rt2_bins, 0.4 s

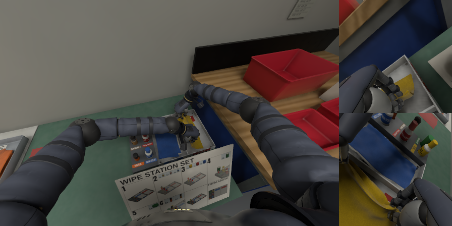R 604 -165 57, 4 -21 -98, -16 96 -21, 0, tips 16 38 124, 22 52 126, 4 52 126, -13 47 122, -28 49 110. L 424 -173 65, 1 -5 -100, -17 98 -5, 0, tips 16 -37 123, 21 -52 125, 4 -52 125, -12 -47 121, -27 -49 109. Base. Head -8 50. Camera 127 -11 687, 64 -9 -77, -14 -99 0

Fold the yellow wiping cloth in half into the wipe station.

0 127 133 154 136 130 128 254 128 128 128 128 128 128 128 128 128 128 128 128 128 128 128 128 127 163 128 128 128 255 128 128 128 128 128 128 128 128 128 128 128 128 128 128 128 128 128 128 128 128
